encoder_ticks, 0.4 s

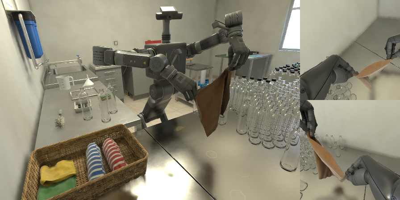R joints 121 72 -122 110 101 -36 48, 480 -245 337, -1 59 -81, 100 -1 -2, 0, tips 13 41 124, 22 51 126, 2 46 125, -13 47 121, -27 49 109. L joints 112 6 -90 64 96 -75 40, 540 -71 444, -19 -5 -98, -91 38 15, 0, tips 15 -49 123, 24 -53 127, 4 -50 125, -12 -47 122, -28 -48 109. Torso joints 362. Base. Camera 944 -806 604, -77 52 -38, 57 82 -4
3428,2862,658,3304,3192,1642,2593,0,13,41,124,22,51,126,2,46,125,-13,47,121,-27,49,109,3320,2119,1027,2772,3137,1191,2504,0,15,-49,123,24,-53,127,4,-50,125,-12,-47,122,-28,-48,109,362,0,0,2048

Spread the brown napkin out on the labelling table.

3503,2821,668,3283,3116,1506,2645,0,19,73,109,19,31,117,5,39,121,-13,47,122,-27,49,109,3319,2139,976,2847,3079,1256,2557,0,19,-76,109,19,-33,117,5,-41,121,-12,-47,122,-28,-49,109,362,0,0,2048
